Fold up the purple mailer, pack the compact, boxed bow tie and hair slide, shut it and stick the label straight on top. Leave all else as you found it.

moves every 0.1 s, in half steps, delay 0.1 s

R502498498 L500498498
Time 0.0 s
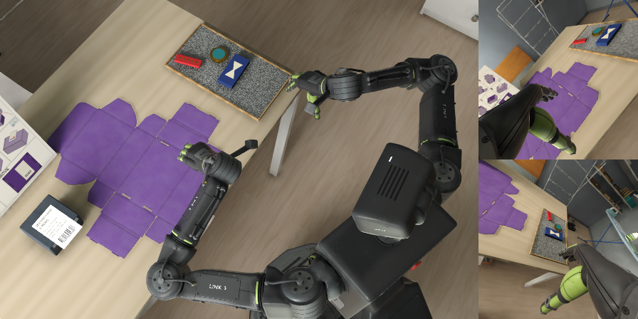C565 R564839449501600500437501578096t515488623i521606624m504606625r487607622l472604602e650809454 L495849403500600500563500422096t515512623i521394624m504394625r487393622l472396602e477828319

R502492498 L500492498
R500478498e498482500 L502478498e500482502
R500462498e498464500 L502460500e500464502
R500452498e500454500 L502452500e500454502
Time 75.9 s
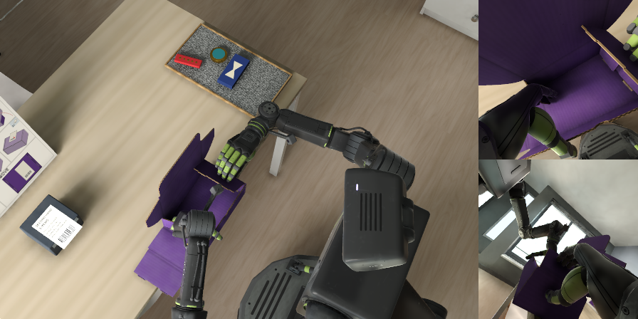C565 R514865401454552428472415455061t515509624i521586625m504584625r488585622l472587609e608860424 L492874365537593496581466453096t516516621i521396625m505394623r484397621l472399604e490843281

R490500495512502493500i500495500l500494500
R486502491525502487500i500495500m500495500r500495500
R484504493531502486500t500504500i500495500m500495500r500495500l500495500
R486504495531502486500t500499500i500495500m500495500r500495500l500494500e500470534
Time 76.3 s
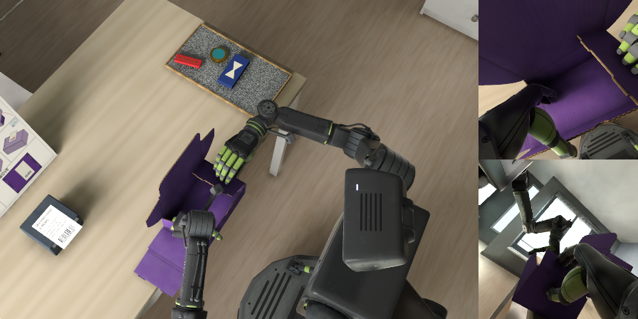C565 R512866400457563435467422446052t515514624i521580625m504581625r488580622l472581609e608859426 L492874365537593496581466453096t516516621i521396625m505394623r484397621l472399604e490843281

R486504497531502486500i500495500m500495500r500495500
R488506497533502486500i500495500m500495500r500495500l500495500
R488510499535504490500t500504500i500498500m500499500l500498500
R488514499537506492500t500508500i500497500m500499500
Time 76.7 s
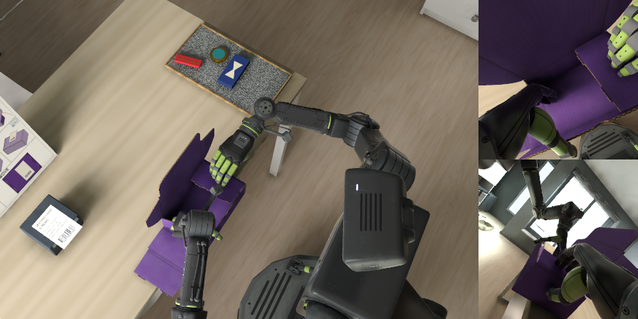C565 R510868401464580453460441430048t515513624i521576625m504577625r488574622l472575609e607852433 L492874365537593496581466453096t516516621i521396625m505394623r484397621l472399604e490843281

R488516499538506494500t500509499i500496499m500499499r500498500l500499500
R490516501540506496500t500507499i500495499m500498499r500498500l500498500
R490516501540504496500t500505500i500495500m500497500r500497500l500497500
R490518503540504498500t500503500
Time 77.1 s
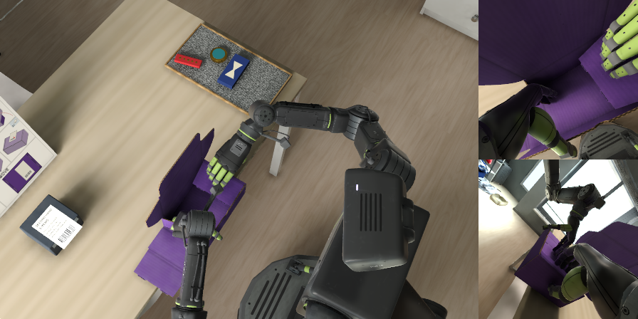C565 R508871402466592479455464418038t516522623i521575625m504575624r488571622l472573609e606848437 L492874365537593496581466453096t516516621i521396625m505394623r484397621l472399604e490843281

R492524506538504500500
R494528506536504504500
R492528506536504506500t500503500i499494499m500497500r500497500l500497500
R494528506536502506500t500504500
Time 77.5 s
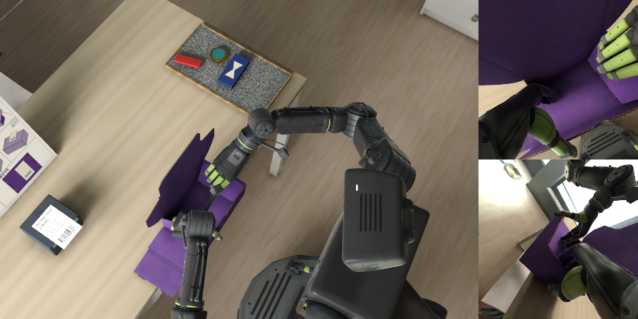C565 R507876404464593505453487412034t516524624i521573626m504573625r488570622l472571609e604846439 L492874365537593496581466453096t516516621i521396625m505394623r484397621l472399604e490843281

R496518504524502505500t500505499i500493499m500497499r500497500
Rt500506499i500493499m500497499r500497500l500497500
Rt500506498i500492499m500496499
R500500500t500506499m500497500 L500500500500500500500
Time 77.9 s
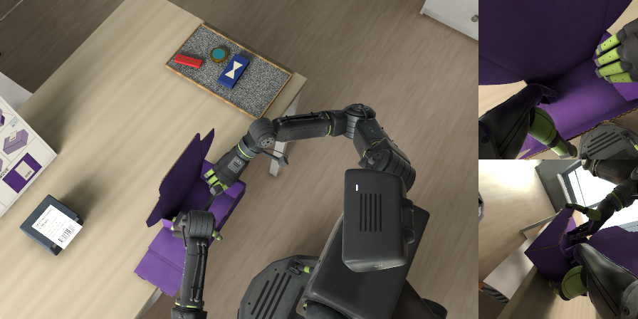C565 R506879405461590518453498412025t516530623i521570625m504570624r488566622l472568609e604846438 L492874365537593496581466453096t516516621i521396625m505394623r484397621l472399604e490843281

Rt500507499i500491499m500497500r500499500l500498500
Rt500508498i500491498r500499500
Rt501511497i500490498m500497500r500498500l500498500
R500500500t501512497i500489498m500497500r500498500l501498500
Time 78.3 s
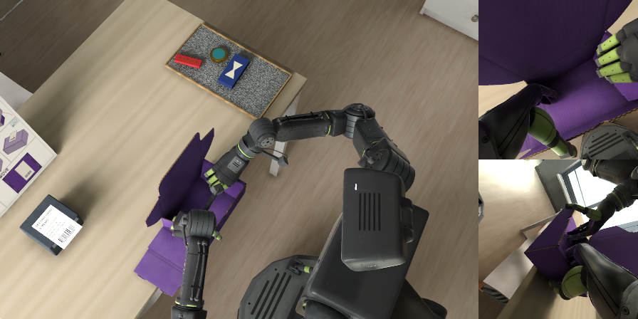C565 R506879405461590518453498412022t516530623i521568625m504567624r488564622l472566609e604846438 L492874366536593496582466453096t516516621i521396625m505394625r485398621l472399604e489843282

Rt501513496m500497499r500498500
R500502502t501515496i500488498m500496499r500498500 L504508498500500494500
R502504504t501517495i499487497m500496499r500498500l500499500 L508518496499500488500
R502504506496500502500t501518494m500496499l500499500 L510522495499500488500
R502502506488500505500t501518494i499485496m500495499r500496499
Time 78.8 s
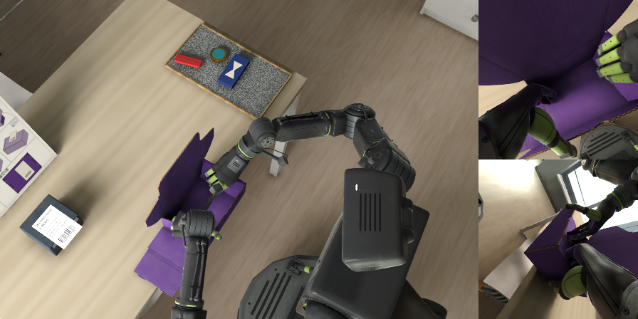C565 R506879405461590518453497412021t516531623i521568626m504566625r488562622l473564609e604846438 L492874366538593496581465453096t516516621i521396625m505394624r484397621l472399604e490843282

R502498508482500507500t502519493
R503496510481500509500t502520493i500483495m500493498r500495498l500499500 L508522494
R503494510481500511500t503521492i500483495m500492497l500498500
R504492508479500511500
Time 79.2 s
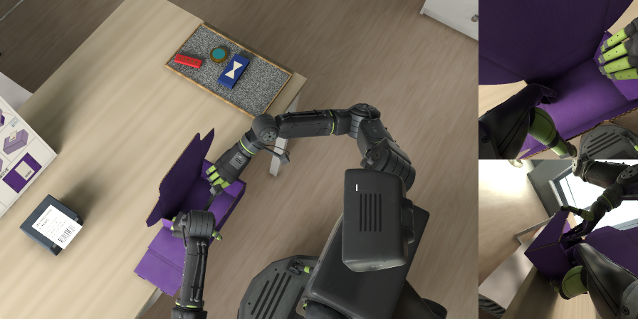C565 R506879405457590508453486413018t515533623i521567626m504566625r487563622l473563609e608846438 L492874365537593497581466453096t516516621i521396625m505394623r484397621l472399604e490843281

R502490506483500509500t503521492i499484495m500492497r501494498
R500490504490502507500r501494498l500497499
R498490502494502504500t503521492m500494498r501494498
Rt503521491m500495499l500495499
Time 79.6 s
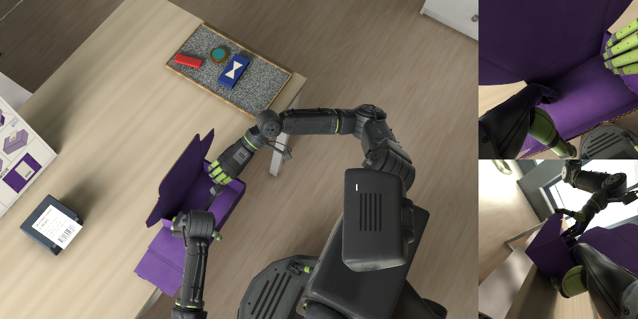C565 R507878406451587499455474415005t515538622i521557624m504559623r488560621l473564610e612847437 L492874365537593497581466453096t515516621i521396625m505394623r485397621l472399604e490843281

Rt504523490i500491497
Rt504524490i500490497m501495499r500495498
Rt504526489i500489497m501494498 Lt500499501
R496498500506502502500t503522491i499491497m501495498l499496499 Lt500501500i500497499m499498501r502499500l500498499
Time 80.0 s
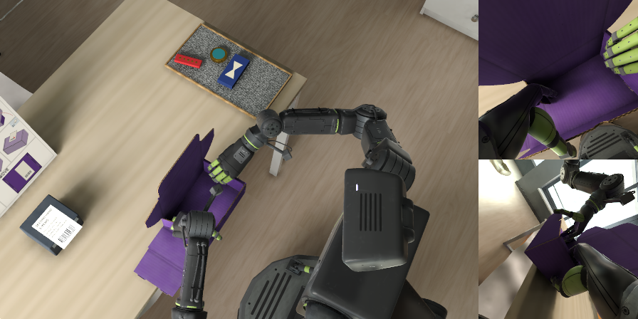C565 R507878406452588498455473415005t516538622i521557624m504558624r488560621l473563609e612847437 L492874365537593497581466453096t515516621i521396625m505394623r485397621l472399604e490843281

R494502500518502505500t502516494i499495498m500497499r501496499 Lt501504499i500491496m499493498r502492497l501493496
R496504498525502511500t502512496i499497499m500498499l499495499 Lt500507496i500487493m499490496r501486494l501490493
R500504496529506516500t501509497i500498499r500497499l500496499 Lt500508495i500487492m499487494l500487490
R502502494529506522500t501507498i500499500m500499500 Li500489493m499487495r502487495l500489492
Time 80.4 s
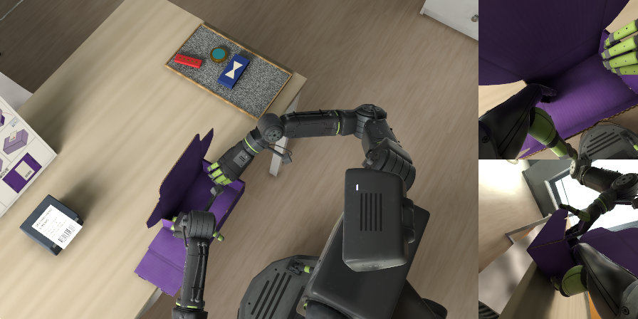C565 R506879407447584511455483412005t516538623i521557625m504559624r488559621l472561609e612846438 L493875365538593497581465453096t516522618i521389622m505390620r484393619l472393601e490843281

R502502496527504524500t500506498m500499499 Lt499502497i501492494m499487495r503486494l499491493
R502506496519504521500t500505499i500499500 Lt499501499i501493495m499488496r503485493l500495496
R500512498511502515500t499506499i500498500m500498499l501499500 Lm498489497r504483492
R498516498t498502500i500499500m500499500r500499500 Li500501499r504483492
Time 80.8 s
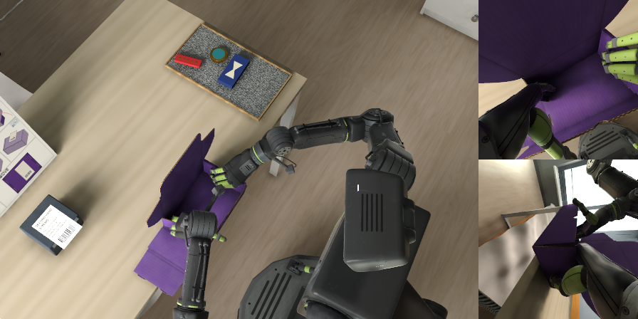C565 R506878407436572526454491412007t517537623i521558625m504559624r487559621l472560609e618848435 L494875365538592496581465453096t515526615i521379616m505382616r484389616l471384593e490843281

R498522500502500502500t497504499 Lr505482492
R498526500t498505498m500499500l500501500 Lm497492499r506482491
R500528502t498507498i500496499 Lr506481491
R500528502t500507498 Lm496492499r507480490
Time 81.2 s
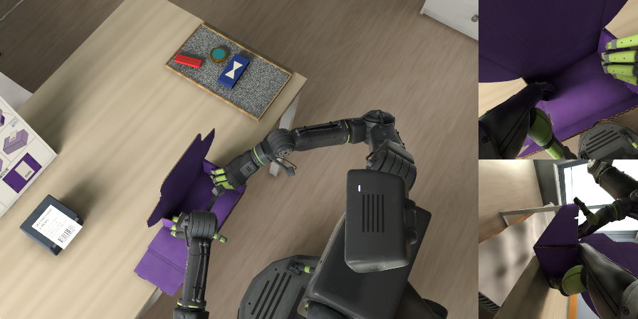C565 R506879406435572527453490412007t516536624i521557625m504558624r487558621l473560609e618849434 L494875365538592496581464453096t515526615i521381616m505380615r485385615l471383593e490843282

Lm496492500r508483490
Rl500501500 Lm495491500
L496518500499502490500r510488492
Lm494491500r510489493
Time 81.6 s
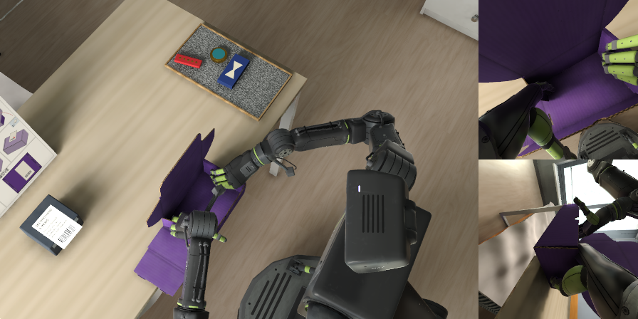C565 R506879406436572527453490412006t515536624i521556625m504558624r487558621l473561609e618849434 L494875365538592496581465454096t515526615i521381616m506381616r483376612l471383593e490843282

L496518500r511490493
R498514502t500503499i500499499 Lm493491500r512491493
R500498500502498502500t500499500i500501500m500501500r500501500 Lr512492493
R500476500500500502500t500497500i500502500m500503500r500503500l500502500 Lm492490499r513493494
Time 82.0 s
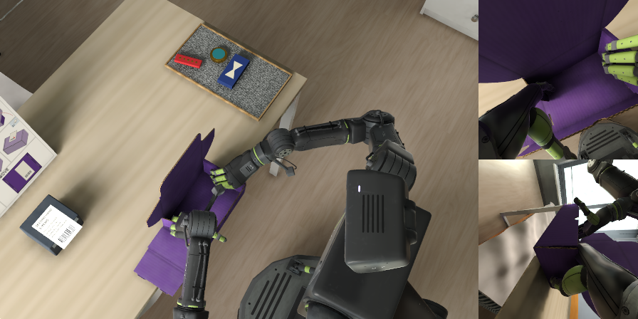C565 R506879406436572527453491412007t515536624i521557625m504558624r487558621l473562609e618849435 L494875365538592496581464453096t515526615i521381616m506381617r483376612l471383593e490843282

R498450500500500502500t500496500i500504500m500505500r500505500l500505500
R498436500497498490500t500496500i500504500 Lr514493494
R498436498489496473500t500498500 Lm492488498r515494495
R494442498484498463500t500498500i500504500m500502500r500502500 Lm491488498r515495495
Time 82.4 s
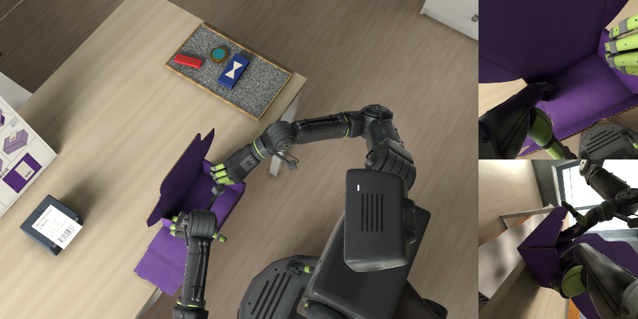C565 R507868406440576524453491412015t515531624i521561625m504563624r487563621l473566609e616846437 L494875365538592496581465454096t515526615i521381616m506382617r483377612l471383593e490843282

R492450498480500457500r500502500 Lr516496496
R490460491480508461500t500498501m500502501l499501500
R487474481480522467500 Lm490487498r517497496
R483490473481534473500 Lm490487498r517497497
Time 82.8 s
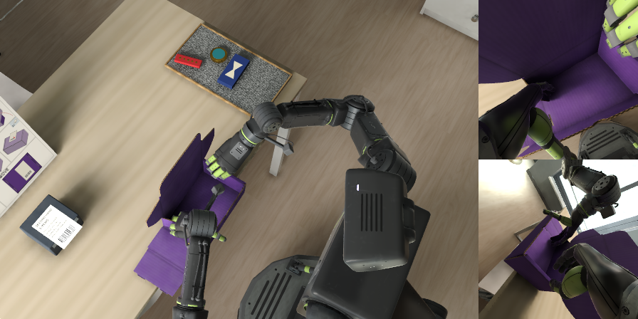C565 R507859404465593514448493415020t515530624i521564625m504565625r487565621l473567609e601841442 L493875365538592495581464454096t515526615i521381616m505382617r483377612l471383593e490843282

R482498471483540479500 Lr518498497
R482500471485542481500 Lm489487497r518498497
R482502471485542481500e459520476 Lm489486497r519499497
R482502471485542481500 Lm489486496
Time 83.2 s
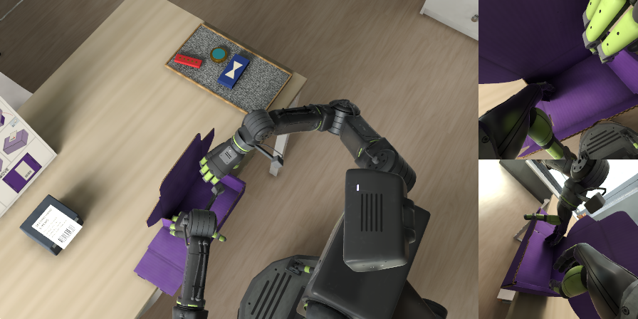C565 R504859398484598510424495435021t515529625i521564625m504565625r487565621l472567609e591843439 L493875365538593495581465453096t515526615i521381616m505382618r483377612l471384593e490843282

R482502471485544483500 Lm488486496r520500498
R482502471485544483500 Lm488485496r521500498
R482502471485542481500 Lr521501498
R485502479489530485500 Lm488485495r522502498
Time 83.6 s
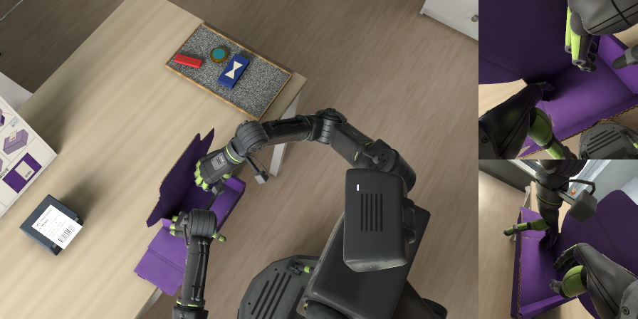C565 R501859392500600502407500462021t515529625i521564625m504565625r487565621l472567609e582846434 L493874365538593495581465453096t515526615i521381616m505382618r484377612l471384593e490843282

R493500490494514494500 Lm487484495
Lr523503498
Lm487483494
Lm487483494r523504498
hold
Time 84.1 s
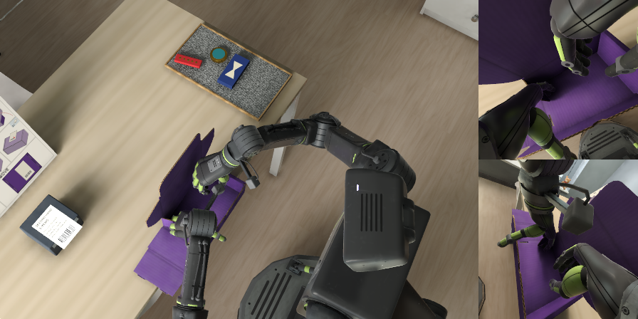C565 R501859389504600498404503472021t515529625i521564625m504565625r487565621l472567609e578847431 L493875365538593495581465453096t515526615i521381616m505383618r483378612l471384593e490843282

Lm487482493r523505499
R496502500 Lm486482493
hold
Lr523506500
Lm486481492
hold
R496510502 Lr523507500
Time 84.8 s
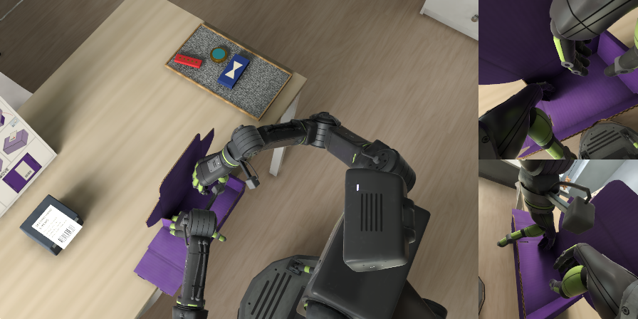C565 R500859389504600498404503472021t515529625i521564625m504565625r487565621l472567609e578847431 L493874365538593495581465453096t515526615i521381616m504383618r484378612l471384593e490843282

R496546502 Lr523507501
R496582502 Lm486480491r523508501
R498588502
R498572502 Lm486480491
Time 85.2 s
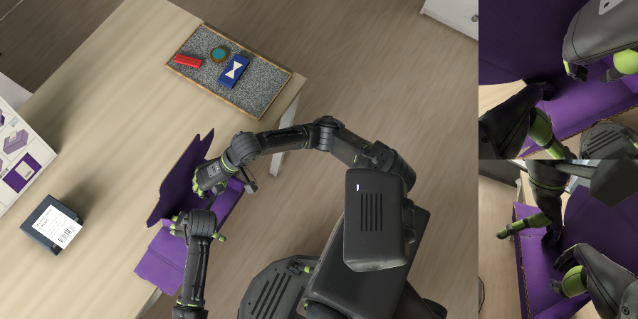C565 R500871390505600498404504472021t515529625i521564625m504565625r487565621l472567609e582850430 L493874365538593495581465453096t515526615i521381616m504382617r484378613l471384593e490843282

R496550502 Lr523509501
R496534500
R498526500 Lr523510501
R498524500
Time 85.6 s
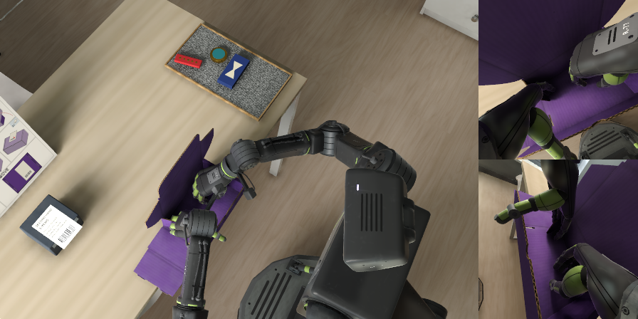C565 R500881390504600498404503472020t515529625i521564625m504565625r487565621l472567609e587854428 L493875365537593495581465453096t515526615i521381616m503380616r484378613l471384593e490843282

R500518500 Lr522510502
Ri500501501m499501501
Lm487483493r522511502
Lm488484493
Ri500502501m500502501 L498516496t501498501m495493498r513508504l501502501
L496506492t501496502i500501500m499499500r507505503
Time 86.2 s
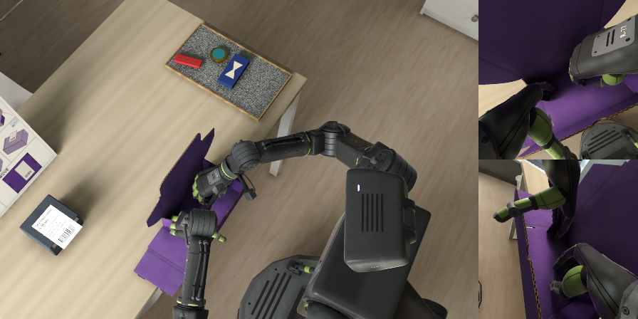C565 R500881390503600498404502472020t515528625i521563625m504564625r487565621l472567609e587854427 L493875365537593494581465453096t515526615i521381616m503379616r483378612l471384593e490843282

Ri500503501 L497492488t501493503i500503501m500501500r505504503
L499472488t500494503m499502501r504504502
Rm500503501 L500448492t500495502
Ri500505501 L502426496e480468507
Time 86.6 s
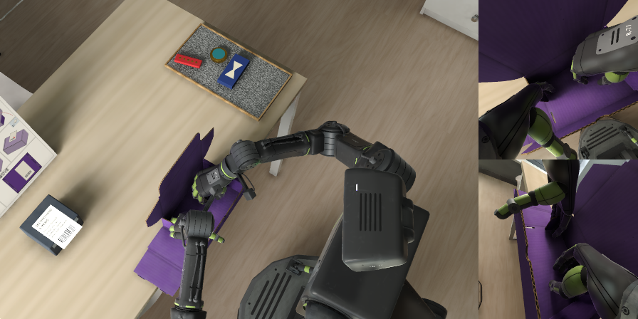C565 R499881390503600497404503471020t515527625i521562625m504563625r487565621l472567609e587854427 L493873363540591494580461453096t515520618i521384617m506380616r484379614l472386594e489842281

Rt500502499i500506501m500504502 L500418492506500500500m498501501e470450496
L487440477514500509500i500501501e476462459
Ri500506501 L472468460525498517500t500499500
Rm500504502 L461494450533498522500i500501501m500502500
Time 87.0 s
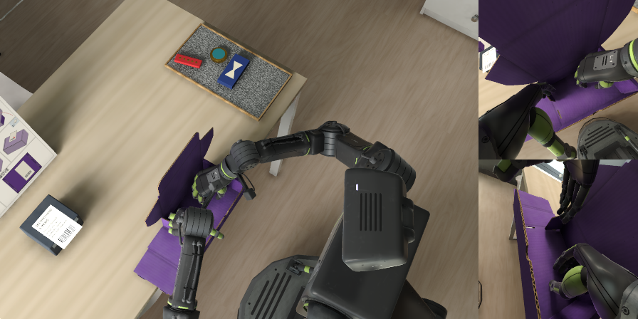C565 R500881390503600497404502471021t515528624i521563625m504564625r487565621l472567609e587854427 L493858361539592499580465451096t515517619i521384617m504382618r488382615l472386594e484834279

Ri500507501 L457506444535498524500t500498501i500502501m500502501e535522378
Rt499503500m500505502 L455512443535498524500t500507498i500498500m500500501e547520372
L461510450533500524500t500507498
Rt500502500i500504501m500503502 L476506469519500515500
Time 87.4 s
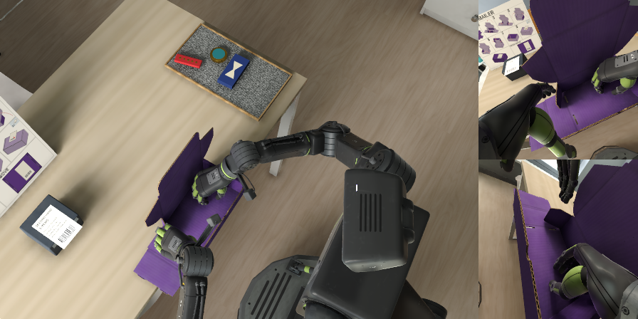C565 R500882390503600498404502472022t515528624i521564625m504564625r487565621l472567609e587854427 L483858351523595523585492447096t515517619i521385618m504383618r488382615l472386594e491837254

Rt500506499i500499500m500500501
Rt501510498i500496500m500498500
hold
Rt500508498 L500506502502500498500
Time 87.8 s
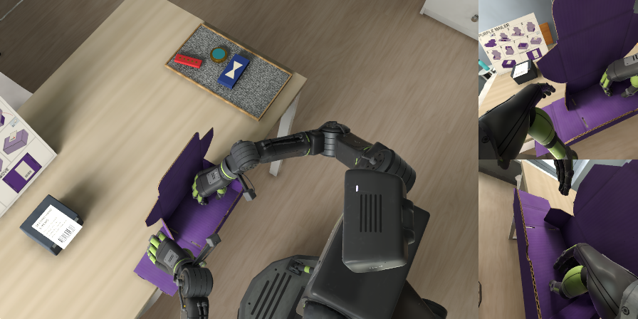C565 R500881390503600498404502472020t515528624i521564625m504564625r487565621l472567609e587855427 L480859347516594531585503447096t515523617i521383618m504382619r488382615l472386594e495837245

Rt500501500i500499500m500501501 L498530500506500496500
Rt499492502i500504501m500504501 L496556500508500496500
Ri500505502m500505502 L496560500508500496500
Ri500506502m500506502 L498534500
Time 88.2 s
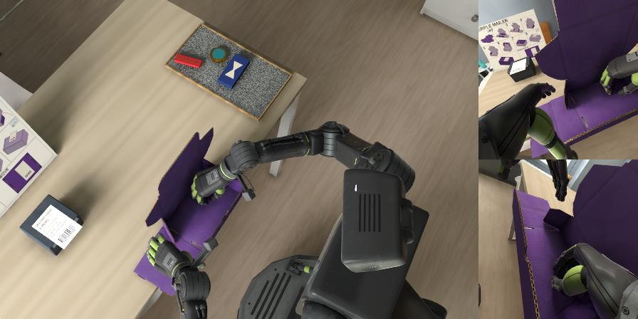C565 R499882389502600497404502472011t516536623i521561624m504561624r487565621l472567609e587855427 L479865347518592534585503447096t515523617i521383618m504382619r488382615l472386594e497839243

Rt499492502m500506502 L500510502
Rt499493501i500506501
R500500502500500500500t499492501i500507501m500505502
L500498500
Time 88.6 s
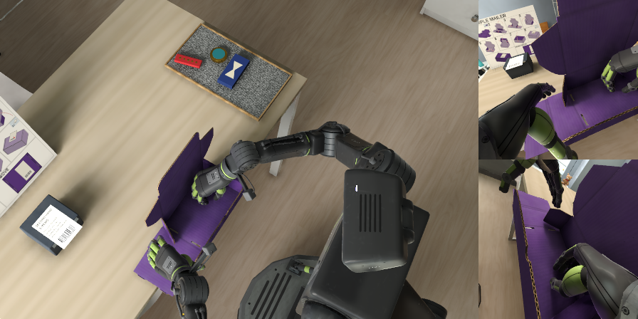C565 R499881390503600497404502472016t515532624i521563625m504564625r487565621l472567609e587855427 L479870347519591536585503447096t515523617i521383618m504382619r488382615l472386594e499841241

Rm500504502
Rt501501500i500499500
Rm499503501
Rt501503500i500498500
R506508498500500498500i500497500 L502506502
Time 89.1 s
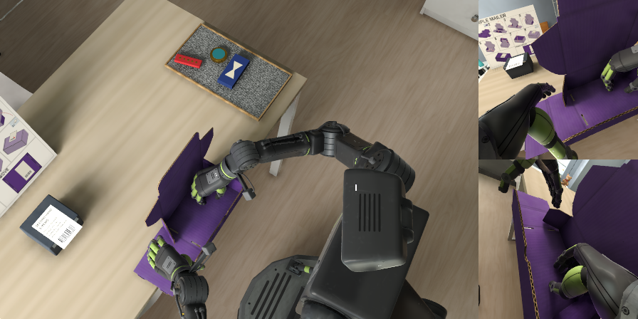C565 R499881390502600497404501472025t515527625i521568626m504566625r487565621l472567609e587855427 L479870347519591536585503447096t515523617i521383618m504382619r488382615l472386594e499840241

R510516499500500494500 L502518502502498500500
R512518499i500497499 L502528504
Ri501496499m500502501 L502534506502500498500
Ri501495499 L502526506502500498500
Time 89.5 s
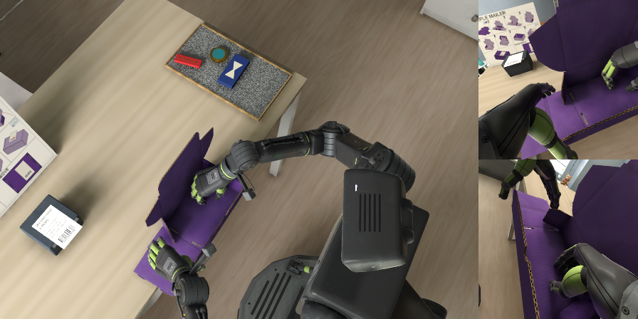C565 R499881390502600497404501472024t515528625i521568626m503567625r487565621l472567609e587855427 L479874348519591537585504448096t515523617i521383618m504382619r488382615l472386594e501842241

Lt499500500
Ri500499500m501500502
Ri500501501m501499502
Rt500499500
Rm501498502
Ri499502500
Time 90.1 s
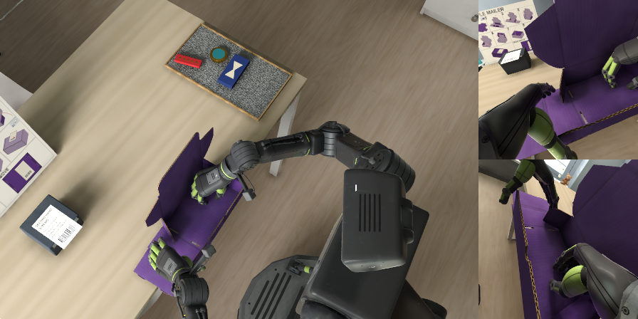C565 R499881390502600498404501472021t515529624i522563626m504567625r487565621l472567609e587855427 L479876348520590538585503448096t515524617i521383618m504382619r488382615l472386594e502844242

Rt499500500m501498501 L502498500
Lt501500500
Ri500502500
Rm500498501
hold
R510518499 L502498502t500493504i500510506m500510506r500510506l500506506
L500498506t500488506i500513507m500513506r500512507l500509507
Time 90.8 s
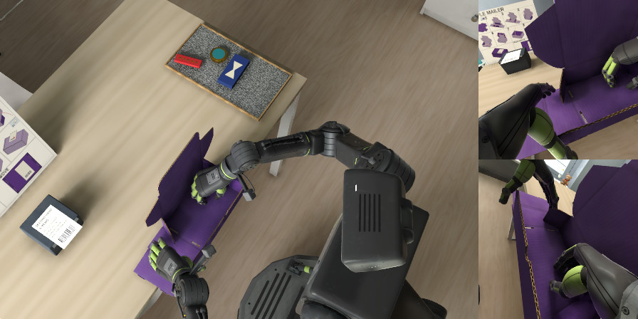C565 R499881390502600498404501472022t515529624i521566625m504566625r487565621l472567609e588855427 L479876348520590538585503448096t515524617i521383618m504382619r488382615l472386594e502844241

Rm500497501 L497496512t500493504i500514506m500513505r500512506l500510508
L495496512498500498500t500504497i500513503m500512502r500512502l500510506
L495496512t500501499i500499500m500498500r500504500l500505503
Rm501497501 L495496512t500492502i500498500m500497500l500502501
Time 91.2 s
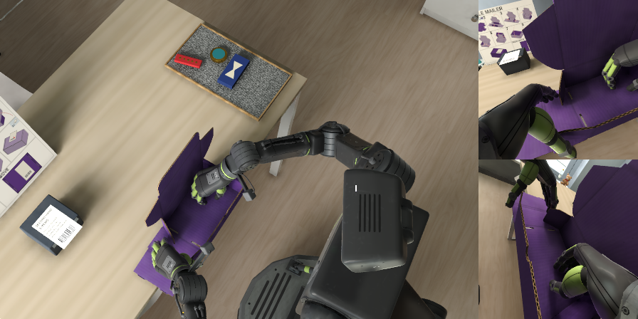C565 R499881390502600498404501472022t515528624i521566625m504566625r487565621l472567609e587855427 L478876350520591537585502448096t515519620i521400625m504398625r488398622l472398603e501844243

Ri501500500 L497496512
Rt500501500 L497496512t501491503r499500500
Ri500499500 L495496512498500498500t501494502i500503501m500502501r500502500l500501501
L495496512t501495502i500503501m500503501
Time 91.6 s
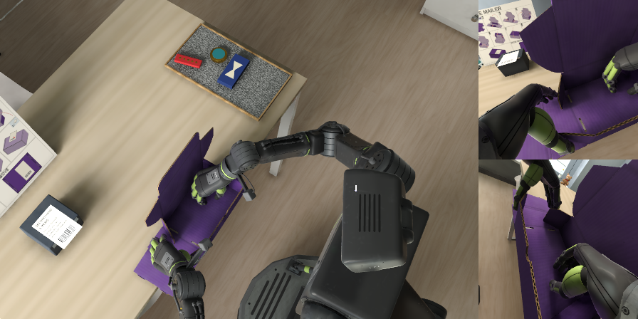C565 R499881390502600498404501472022t515528625i522566625m504565625r487565621l472567609e587855427 L477876352521591537585502448096t514509623i521396625m504394625r487397621l472398604e500845246

L497496512t501494503i500504502m500503501r500502500l500502501
L497496512t501494502m500503500
Rt501501500 L501496518498500498500t501488503i500507501m500507500r500505500l500504502
L514498531t501488503i500507501m500507500r500506500l500504502
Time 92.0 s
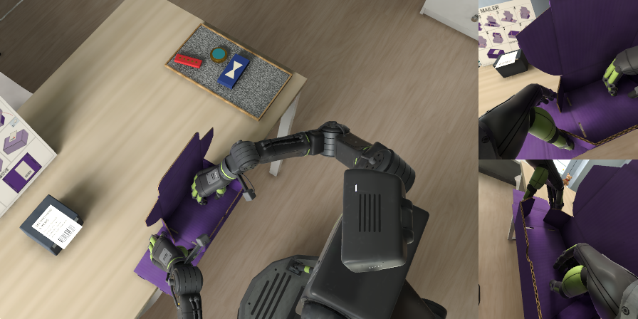C565 R499881390502600498404502472021t515529625i521565625m504564625r487565621l472567609e587855427 L476875354522591536585501448091t514505625i521402627m504397626r487400621l472400605e499845248

Rm500499501 L526498544t502488502i500505500
Rt501501499 L529500546t502491501i500502499m500503500r500499500l501500500
L530500544t502493501i500500499
Rm500500501 L528498542t502494501i501499499m500502500
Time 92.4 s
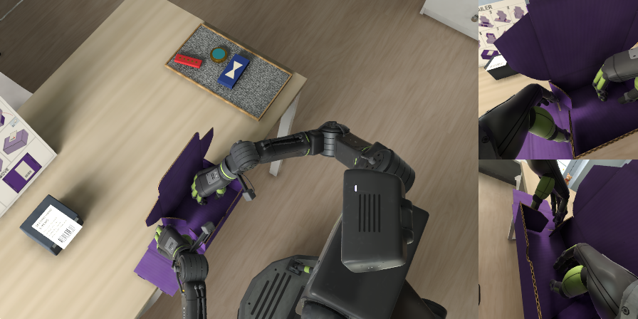C565 R499881390502600498404502472020t515529624i521565625m504564625r487565621l472567609e587855427 L480875362522591536585500448069t513493627i520413629m504404626r488404621l472403606e498848256

Rt500499500 L526498534t503494501i501498499m500502500
L525498519t502495500i501498498
L522498507t502495500i500499498m501500500
Rm500502502 Lt502496499i500500498m501500500
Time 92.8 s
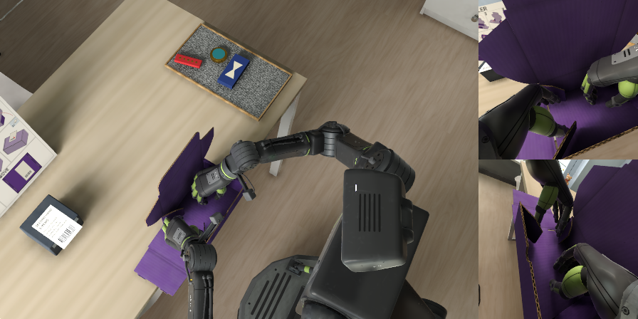C565 R499881390502600497404501472020t515529624i521564625m504563625r487565621l472567609e588855427 L485875368522591536585500448059t514485628i521415629m503407626r488402621l473402606e499851263

Lt501495499i500502499m501502500
Rm500503502 Lt501495498m501503499
Ri500501501 Lt501501499i500499500m501501500
L498500496t500511499i500494499m500497500
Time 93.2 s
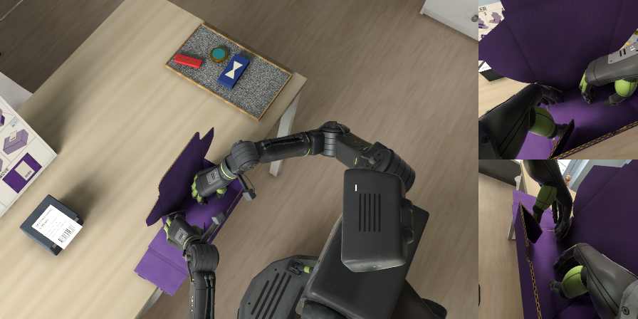C565 R499881390502600497404501472020t515529624i521564625m504563625r487565621l472567609e588855427 L486875368522591536585500448050t515478626i521416627m504410625r488402621l473402606e499852263

Rm499504502 L487500481t500516500i500492499m500495500
L474498464t500516500i500492499e494480460
L468498456t500512500m500497500e495476454
L465494452t500509499i500496500e497474450
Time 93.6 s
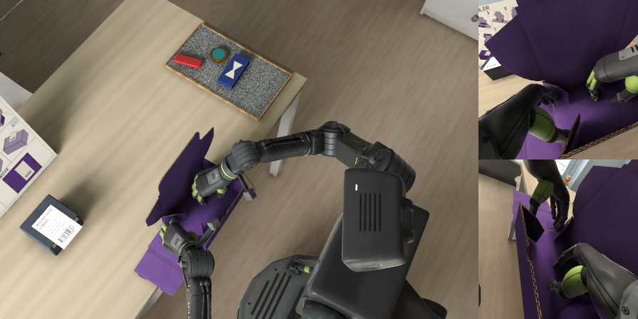C565 R499881390502600497404501472021t515529624i521565626m504564625r487565621l472567609e588855427 L482875363522591536585500448070t515493626i521409626m504406625r488402621l473402606e498850259

Ri501501500 L458490436i500497500e500464434
Rm500504501 L456486429t500506499i500497500m500498500e500458430
L473490454i500498499
hold
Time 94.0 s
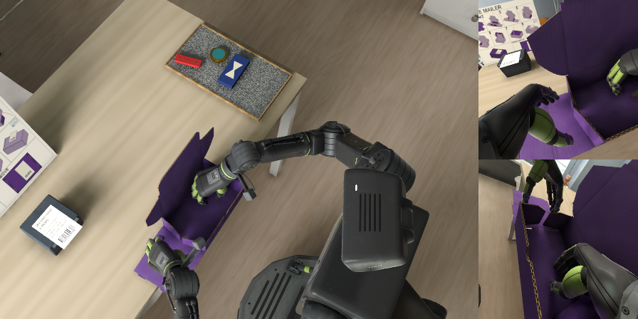C565 R499881390502600497404501472021t515529624i521565625m504564625r487565621l472567609e588855427 L474873350522591536585500448082t515501625i521404626m504404626r488402621l473402606e498842246

hold
Rm500504502
R500500502500500500500
hold
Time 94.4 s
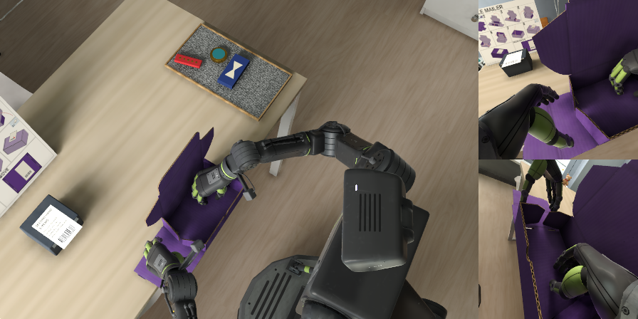C565 R499881390502600497404501472021t515529624i521565625m504565625r487565621l472567609e588855427 L474873349522591536585500448084t515503625i521404625m504403625r488402621l473402606e498841244

R500500500m500504502
Ri500499500
hold
R506504498500500498500
R508512498500500496500
R510518499500498494500
R510518499
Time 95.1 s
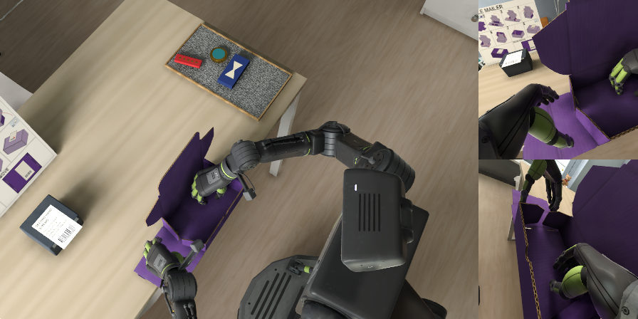C565 R499881390502600497404501472022t515529624i521565626m504566625r487565621l472567609e588855427 L473873349522591536585500448084t515503625i521404625m504403625r488402621l473402606e498841244

Rm500502502 L500498500
R510518499500500494500i499500500
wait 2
Rm501501502 L507494480506520506500t500491500i500512501m500510500r500511500l500509503
L514488461509540515500t500490500m500512500r500512500l500510503
